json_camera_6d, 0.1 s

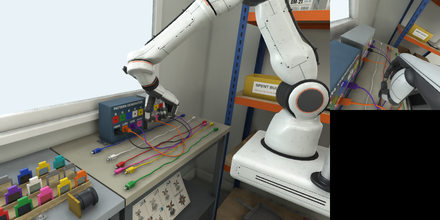R -36 50 931, -17 90 41, 77 -14 62, 3, tips 25 49 155, 26 85 157, 9 62 106, -14 57 94, -30 56 84. Base. Camera 427, 6 -95 -30
{"arm": {"position": [-0.036, 0.050, 0.931], "rotation": [-0.617, -0.418, 0.666, 0.769, -0.140, 0.624], "gripper": 0.003, "thumb": [0.025, 0.049, 0.155], "index": [0.026, 0.085, 0.157], "middle": [0.009, 0.062, 0.106], "ring": [-0.014, 0.057, 0.094], "little": [-0.030, 0.056, 0.084]}, "base": [0.000, 0.000, 0.000]}

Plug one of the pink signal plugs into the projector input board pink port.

{"arm": {"position": [-0.029, 0.049, 0.928], "rotation": [-0.627, -0.409, 0.663, 0.764, -0.154, 0.627], "gripper": 0.003, "thumb": [0.025, 0.048, 0.155], "index": [0.026, 0.084, 0.156], "middle": [0.009, 0.062, 0.106], "ring": [-0.014, 0.057, 0.094], "little": [-0.030, 0.055, 0.084]}, "base": [0.000, 0.000, 0.000]}
